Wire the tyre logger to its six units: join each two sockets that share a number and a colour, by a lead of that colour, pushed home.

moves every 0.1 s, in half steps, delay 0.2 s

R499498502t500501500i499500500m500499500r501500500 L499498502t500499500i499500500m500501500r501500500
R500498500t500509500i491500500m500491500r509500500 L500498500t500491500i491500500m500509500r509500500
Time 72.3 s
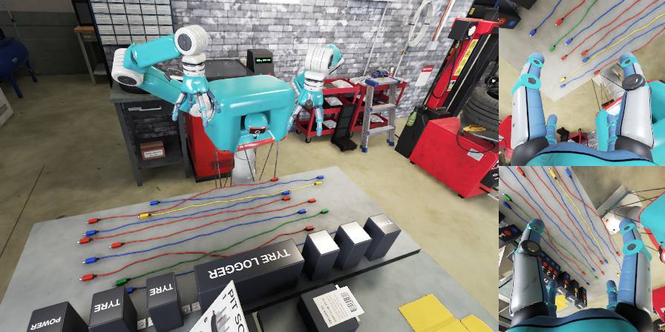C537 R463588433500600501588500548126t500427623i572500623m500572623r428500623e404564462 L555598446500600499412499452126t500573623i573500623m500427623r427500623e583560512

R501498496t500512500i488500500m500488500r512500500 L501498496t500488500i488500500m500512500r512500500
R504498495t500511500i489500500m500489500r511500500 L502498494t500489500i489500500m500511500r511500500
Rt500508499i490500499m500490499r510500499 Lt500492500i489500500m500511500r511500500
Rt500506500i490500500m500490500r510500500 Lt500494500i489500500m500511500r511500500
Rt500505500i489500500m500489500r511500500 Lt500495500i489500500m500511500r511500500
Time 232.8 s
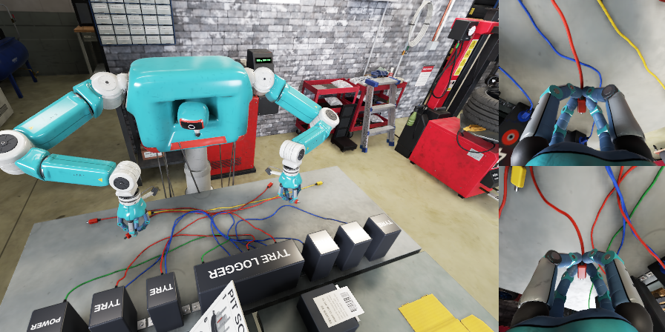C537 R419669381495600492524493403012t500491620i510500620m500516622r485500622e351601385 L549670426509600496468506594011t500509621i508500619m500484623r485500623e587616488

R604492508497466501500 L500492472498532499500
R604492508498466499500 L501492473498530499500
R604490508498464499500 L503492474498530499500
R604490508498464499500 L501492473498532499500
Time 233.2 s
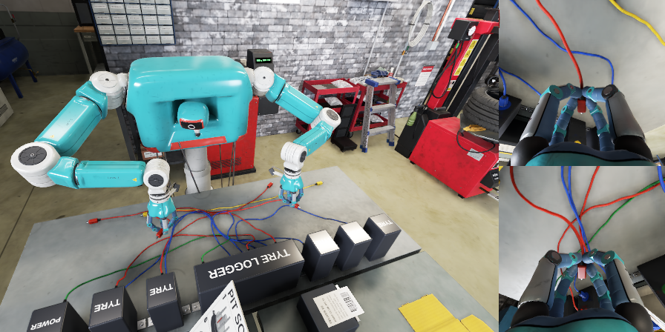C537 R442668382497599489548492413012t500491620i510500620m500516622r485500622e373605379 L550669419508599493490507599011t500509621i508500619m500484623r485500623e586614483

R604492508498466499500 L501492473498532499500
R604492506498466499500e598488506 L502494471499530497500
R602492506498464499500 L504494467499530497500
R603494499498464499500 L505496463498530499500
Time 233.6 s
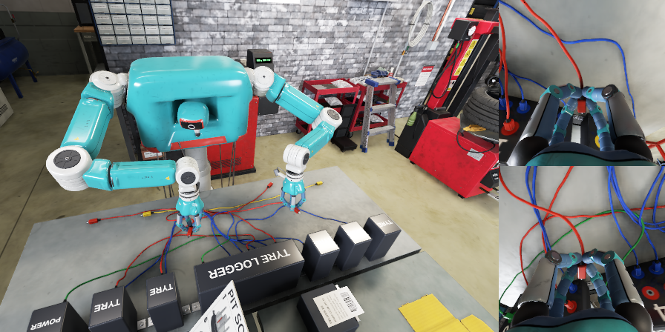C537 R465667383500599488569491428012t500491620i510500620m500516622r485500622e394605378 L550668413507599491514508599011t500509621i508500619m500484623r485500623e586612480

R595500490498466499500 L506502460498530499500
R570508472499472497500 L512508455498522499500
R541514458499480497500 L515510454498514499500
R520510456498488499500 L513508460498508499500
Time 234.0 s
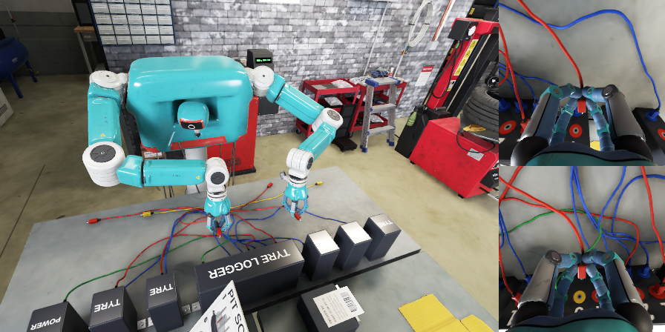C537 R487666383503599487586491449012t500491620i510500620m500516622r485500622e414603382 L551668405505599488535509593011t500509621i508500619m500484623r485500623e585611475

R512504466 L511504470
R508500477 L508498479
R506498485501500498500 L505496487
R502496490 L503498492
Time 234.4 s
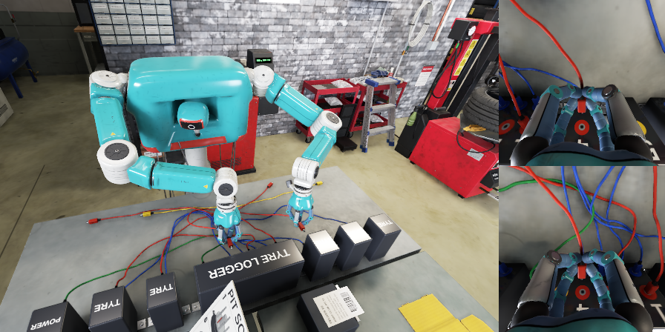C537 R493669374505599487590490458012t500491620i510500620m500516622r485500622e420603385 L554670396505599487542510590011t500509621i508500619m500484623r485500623e582611469

R502498494 L501498496
hold
R500496500 L500496500
hold
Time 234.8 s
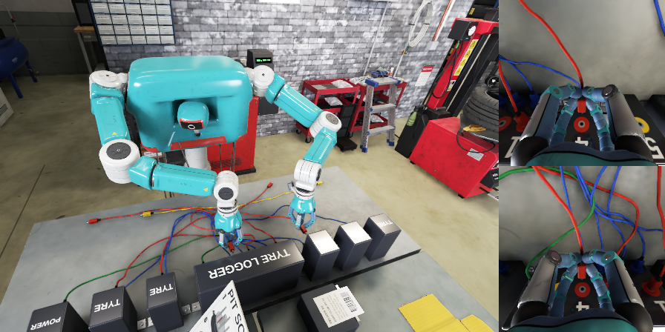C537 R494669371505599487590490458012t500491620i510500620m500516622r485500622e421603385 L555670394505599487542510590011t500509621i508500619m500484623r485500623e582611468

hold
hold
R506498485501500503500 L505496487
R512498468503498503500 L510496472
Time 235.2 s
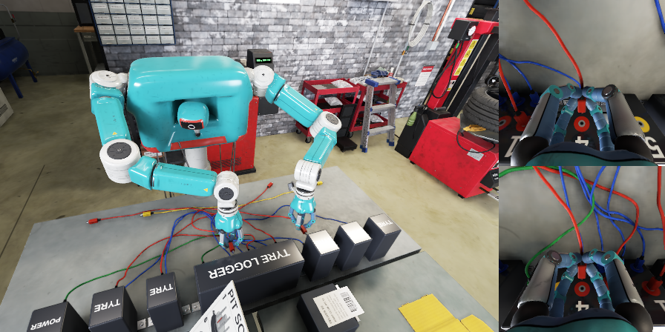C537 R494669371505599487590490458012t500491620i510500620m500516622r485500622e421603385 L555670394505599487542510590011t500509621i508500619m500484623r485500623e582611468

R515498465506498502500 L512496466
R512498468 L511498470
R508496477 L508496479
R506496485500500500500 L505496487
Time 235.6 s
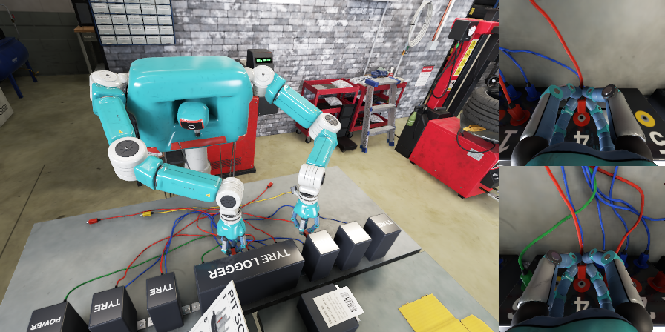C537 R497669365504599490591493459012t500491620i510500620m500516622r485500622e425602387 L558670388505599487542510590011t500509621i508500619m500484623r485500623e580611464

R503498491 L503496491
R503498492 L503496491500500500500
R501496492 L503496491
R502496490 L505498491
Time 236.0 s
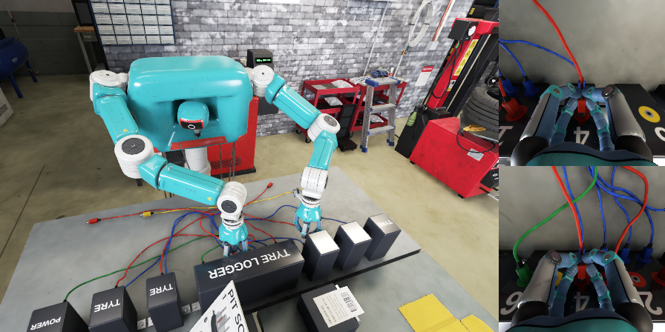C537 R498669361504599490591493459011t500491620i510500620m500516622r485500622e429601390 L559670385505599488542509590011t500509621i508500619m500485623r485500623e578611461

hold
L503496492
hold
hold
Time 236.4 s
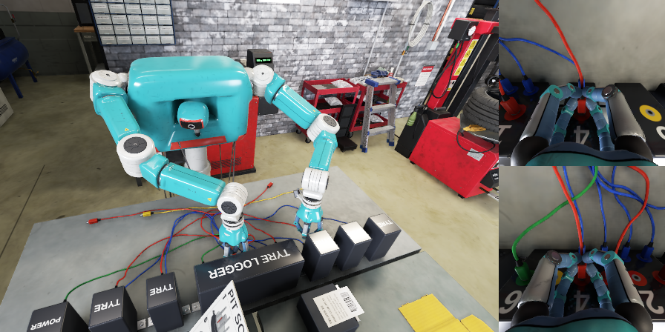C537 R498669361503599491591493459011t500491620i510500620m500516622r485500622e430601390 L559670384504599488542509590011t500509621i508500619m500485623r485500623e578610460

R502496490496500499500t500512493i482500488m500475485r525500485 L505496491498500499500t500488492i484500489m500525485r525500484
R503496486492500497500t500520485i471500476m500465473r535500472 L507494488t500484489i479500484m500530479r531500478
R503494480491500497500t500522483i469500473m500463469r538500468 L509492482496500499500t500483488i478500483m500531478r531500477
R505494476489500496500t500520484i470500474 L510492478r532500477
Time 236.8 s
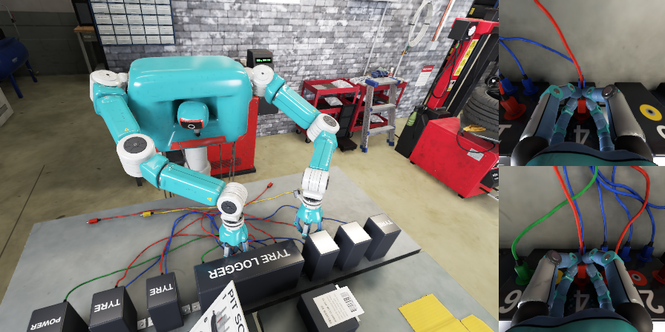C537 R498669360504599490591492459011t500491620i510500620m500515622r485500623e430601390 L559670384505599488542509590011t500509621i508500619m500485623r485500623e577610460

R504494478489500496500t500519485i471500475m500464470r537500469 L510494478494500498500t500483488i477500483m500532477r533500476
R503492475t500518486i472500476m500464471r536500470 L510494478t500482487i476500481m500533475r533500474
Lr534500474
R505492474494502498500i471500475m500464470r537500469
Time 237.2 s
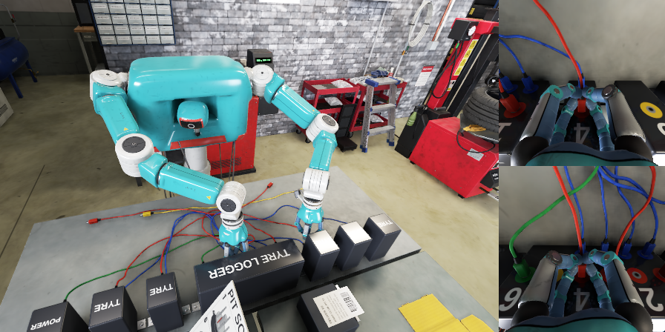C537 R498669360506599485591488460009t500493619i509500620m500515623r485500623e429602390 L559670383505599487543509590011t500509620i508500619m500485623r485500623e577610459

Li475500481
hold
R505494476
R501494485i472500476m500464471r536500470 L505496487
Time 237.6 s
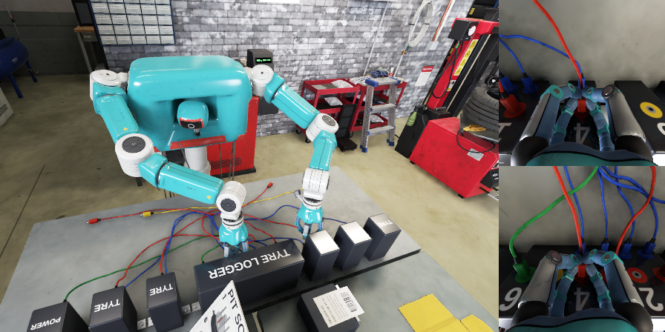C537 R498669360506599484591488460009t500493619i509500620m500515623r485500623e429602390 L559670383505599488543509590011t500509620i508500619m500485623r485500623e577610459

R500496496 L501498496i476500481
R499496502 L499498502
R499496504e494494493 L499498504
R498496506 L499498504
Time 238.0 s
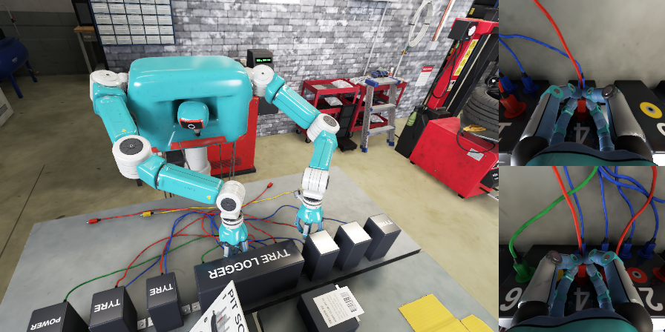C537 R498669360506598483591487460009t500493619i509500619m500515623r485500623e428602389 L559670383505599486543510590011t500509620i508500619m500485623r485500623e577610460

hold
R499496504
hold
hold
hold
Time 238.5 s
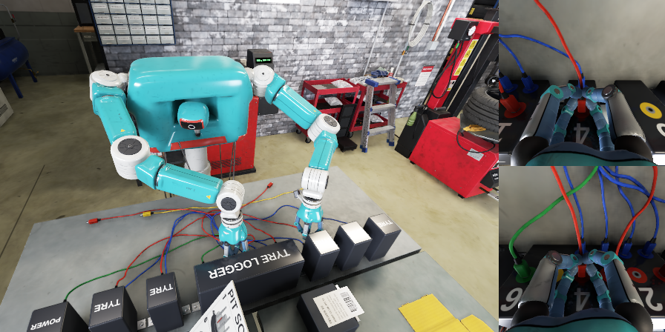C537 R498669360507598482590487459009t500493619i508500619m500515623r485500623e427601388 L559670383505599485543511590010t500508620i508500619m500485623r485500623e578611461

Rt500514490i475500481m500468475r533500475 Lt500485490i479500485m500530479r531500478
Rt500502497i490500493m500482488r518500488 Lt500497497i493500495m500516490r516500490
Rt500488503i509500502m500501498r498500498 L499498502t500511502i510500503m500498499r498500499
Rt500483504i516500503m500509500r490500500 Lt500516503i517500504m500491501r490500500
R499496504t500482505i517500504m500510501r489500501 Lt500517503i519500504m500490500r489500500
Rt500489503i512500503m500510501r490500501 Lt500509502i512500503m500490501r490500501
Rt500497501i505500501m500504501r496500501 Li504500501m500496500r496500500
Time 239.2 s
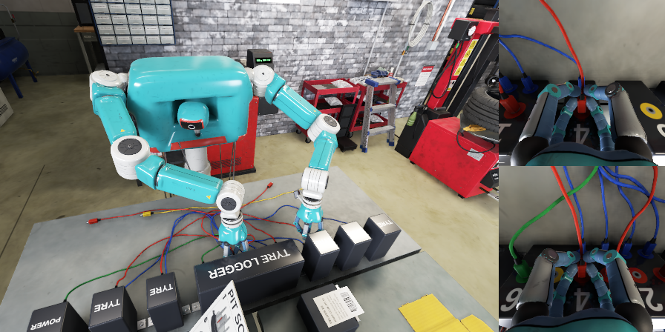C537 R498669360507598483590487460021t500484621i514500621m500518622r482500622e427601388 L559670383505599486543511590022t500517622i514500621m500482622r482500623e578611461

Ri501500500r499500500 Lt500499500m500499500
Rm500499500r501500500 Lm500501500r501500500
Ri499500500r502500500
R499496504 L499494504
R497492508m500499500r501500500 L497492508
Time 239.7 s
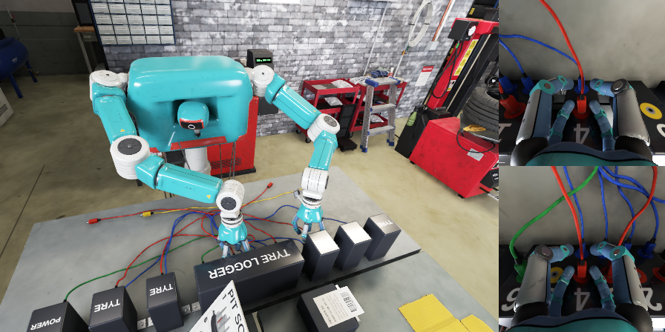C537 R498669360507598482590487460038t500475624i525500623m500526623r474500623e427601388 L559670383505599485543511590037t500525623i525500623m500474623r474500623e578611461

R495484513500502500500 L494484515500494500500
R490470522500508500500 L490470526500486500500
R470468529502516501500 L486468538502476501500e518486520
R441478534502526501500 L483478547501468503500
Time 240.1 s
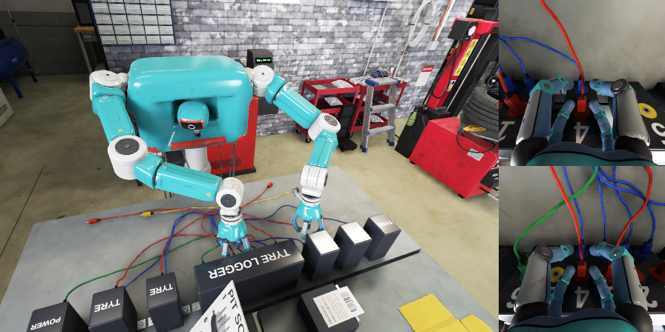C537 R498667362506598482590487458037t500475623i525500623m500525623r475500623e426601387 L558668385506599486540511591037t500525623i525500623m500475623r475500623e579610462

R419492534502530501500 L481492553502464501500
R413502534502530501500 L480500554502462501500
R414504532502530501500e427508479 L481504553501460503500
R412506530502530501500e427506484 L481506553501460503500
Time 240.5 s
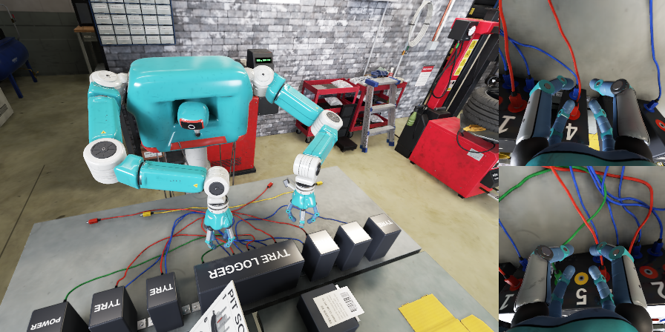C537 R484664369503598483581487442037t500475623i525500623m500525623r475500623e414600381 L555665395509599488517510598037t500525623i525500623m500475623r475500623e582609467

R412506530504528501500 L480508554502462501500
R412506531504528501500 L480506554502462501500
R412506530502530501500 L481506553501460503500
R412506530502530501500 L481506553501460503500
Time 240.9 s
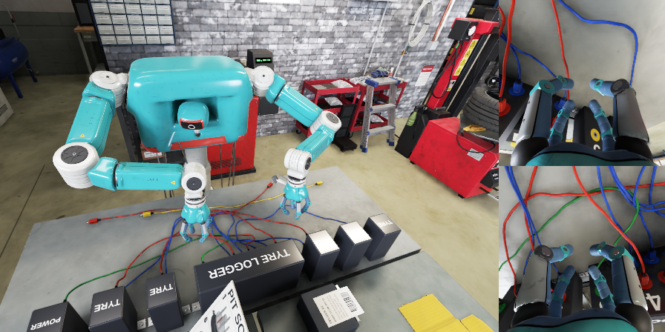C537 R466666375499599484566489426037t500475623i525500623m500525623r475500623e397602377 L551666407511599492488509599037t500525623i525500623m500475623r475500623e583613473

R412508530503530499500 L481508553502462501500
R412508530503530499500 L483506553500462500500
R412506530502528501500 L481506553499460502500
R412506530502528501500 L481506553501460503500
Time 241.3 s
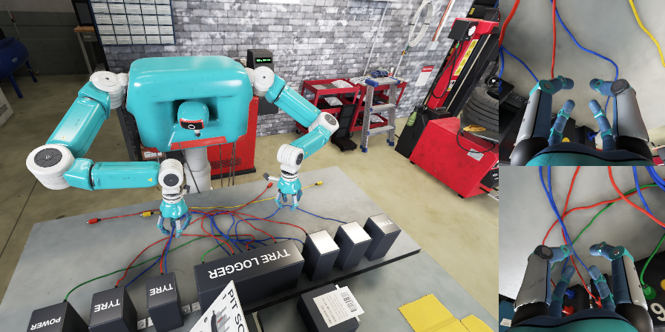C537 R447668381497599486548490413037t500475623i525500623m500525623r475500623e380604378 L547668418511599496460508591037t500525623i525500623m500475623r475500623e584617478

R412508530503530499500e420496522 L483506553501462503500
R412508530503530499500 L481506553499462502500
R412506530502528501500 L481508553499460502500
R412506530502528501500 L481508553501460503500e497514531
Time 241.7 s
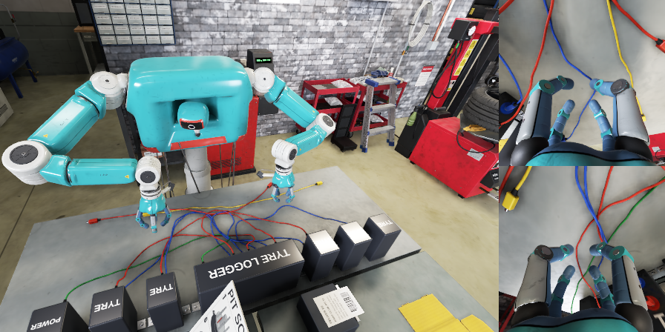C537 R428670387495599489528491404037t500475623i525500623m500525623r475500623e363605382 L543670429511599499436508576037t500525623i525500623m500475623r475500623e583621485

R412506530503530499500 L483506553501462503500e506496525
R412508530503530499500 L483506553500462500500e507496528
R412508530501528498500 L481506553499460502500e498510533
R412508530501528498500 L481506553499460502500e494518538
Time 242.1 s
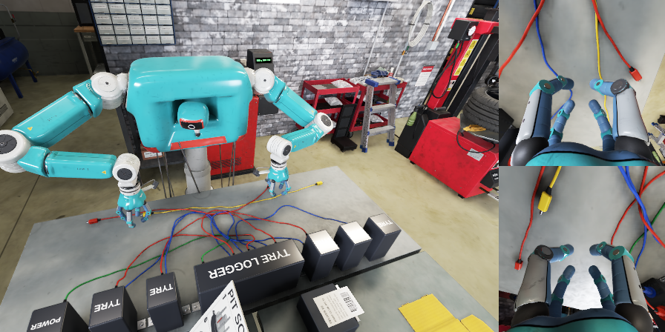C537 R409672394493599492506493400037t500475623i525500623m500525623r475500623e345602389 L539672440509600502416507554037t500525623i525500623m500475623r475500623e583623492

R412506530501530498500 L483506553499462502500
R412506530503530499500 L483508553499462502500
R412508530503530499500 L481508551499460502500
R412508530501530498500 L482508549499460502500
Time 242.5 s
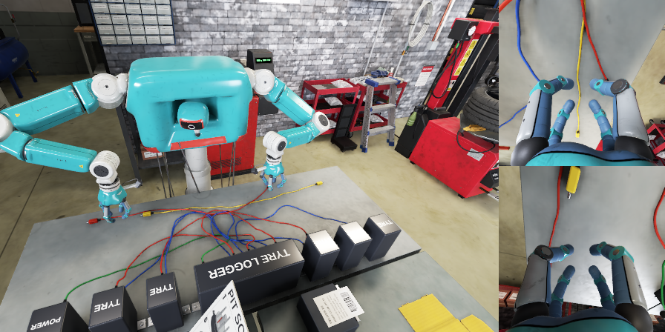C537 R390674400493600494485493401037t500475623i525500623m500525623r475500623e328595401 L535674451507600504404506528037t500525623i525500623m500475623r475500623e582626500

R425512525501526498500 L484512543499466502500
R446518520501520498500 L489516534500474500500
R468522512500516500500 L492518521500480500500
R486522503500510500500 L497520509500486500500
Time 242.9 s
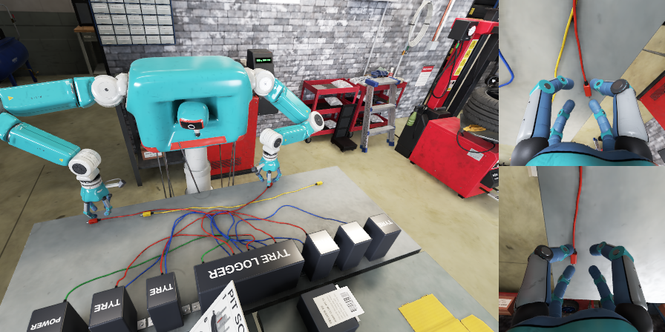C537 R373677406493600497465495407037t500475623i525500623m500525623r475500623e318583413 L531677461505600505400505501037t500525623i525500623m500475623r475500623e579630510

R496518500500506500500 L499518504500492500500
R500510500 L500512500500496500500
L500506500
R500500500
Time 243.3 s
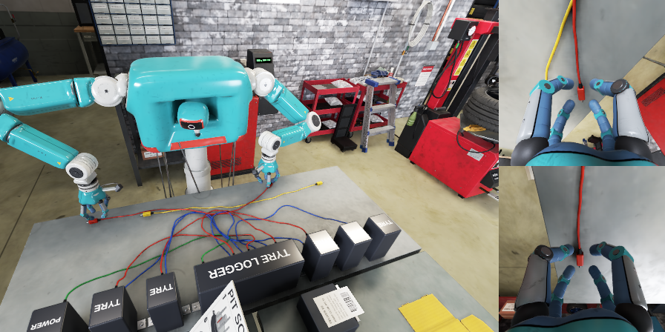C537 R370681407493600497458495409037t500475623i525500623m500525623r475500623e317583416 L531681463505600505400505492037t500525623i525500623m500475623r475500623e577632514

hold
hold
hold
R496510500 L507508505500494500500
R491522501502496501500 L512518507500488500500
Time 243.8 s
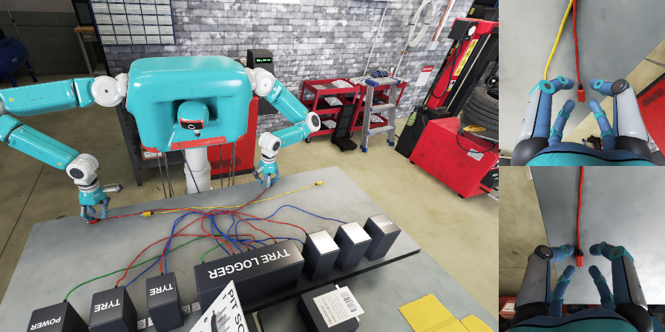C537 R370682407493600497458495409037t500475623i525500623m500525623r475500623e317584415 L531682463505600506400505491037t500525623i525500623m500475623r475500623e577632514

R490524503 L512522507500490500500
R493520502500498500500 L509522505500492500500
R497518501 L503520503
R500516500 L501518503
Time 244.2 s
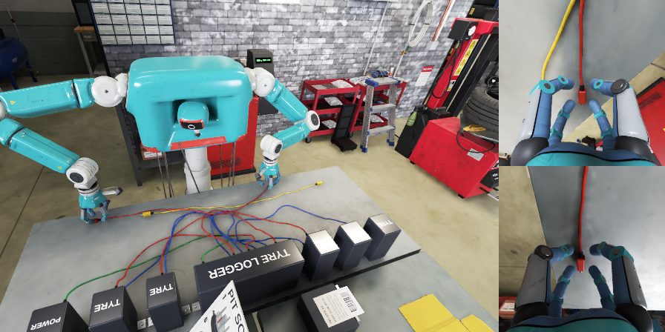C537 R368686407493600498460495408037t500475623i525500623m500525623r475500623e317586415 L533686464504600506401505485037t500525623i525500623m500475623r475500623e577632517

R500512500 L500514500
R500508500 L500510500
R500504500 L500506500
R500502500 L499504502
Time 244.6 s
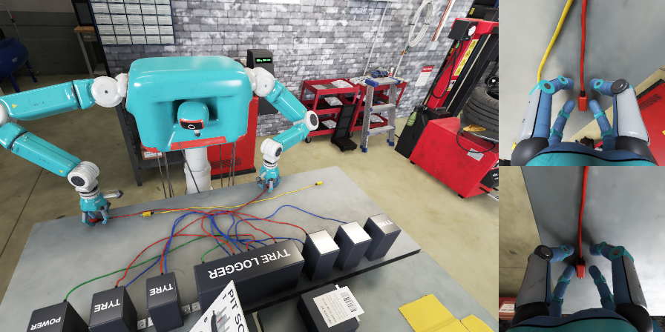C537 R368690407493600498460495408037t500475623i525500623m500525623r475500623e317589415 L533690464504600506401505484037t500525623i525500623m500475623r475500623e576632519

hold
Ri501500500 L500502500500500500500
hold
hold
R500500500t500508500i492500501m500491500r509500500 L500500500t500493500i493500500m500508500r508500500
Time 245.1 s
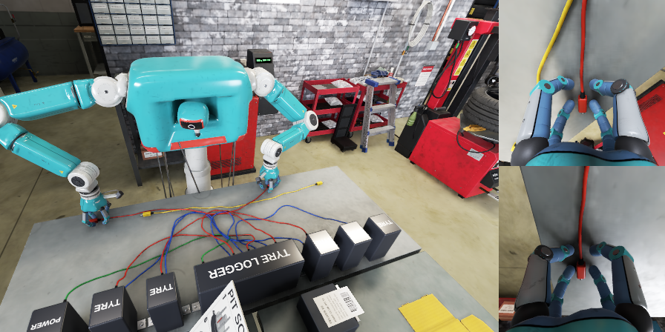C537 R368690407494600498460495408036t500475623i524500623m500525623r475500623e317589415 L533690464504600505401504484036t500524623i524500623m500475623r475500623e575632519

R500498500500498500500t500512500i489500501m500488500r512500500 L500498500t500489500i489500500m500511500r512500500
R498496499t500507500i493500500m500493499r507500499 L500498500m500511500
R497496501500498500500t500507497i490500495m500489495r511500495 L498496499t500495498i492500497m500508497r509500497
Rt500509494i485500491m500483490r517500490 Lt500493495i487500493m500515492r515500492
Rt500512493i482500489m500479488r521500488 Lt500490493i483500489m500520487r520500487
